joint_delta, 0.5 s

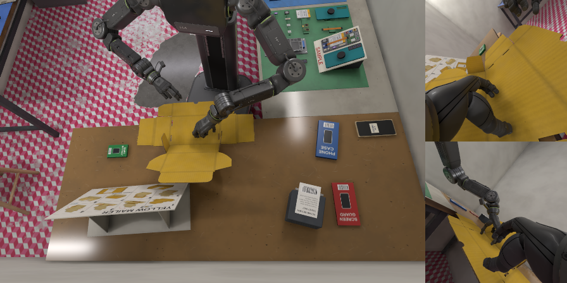R joints 18 60 -53 132 42 -10 11, 379 -48 59, 27 60 -75, 44 62 65, 39, tips 12 13 105, 20 65 105, 5 66 105, -8 34 56, -18 33 51. L joints 50 47 -63 108 61 -55 -9, 506 114 15, 13 5 -99, -48 88 -2, 61, tips 12 -3 104, 20 -76 106, 6 -76 105, -8 -34 55, -18 -33 50. Torso joints 658. Base. Camera 935 374 1089, -34 -19 -92, -25 96 -11

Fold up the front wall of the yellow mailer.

R398362478366336684440501t500500500i500500500l499500500 L495495495493494504499485t507493501i501498499m500500500r500500500l500500500 B500500500
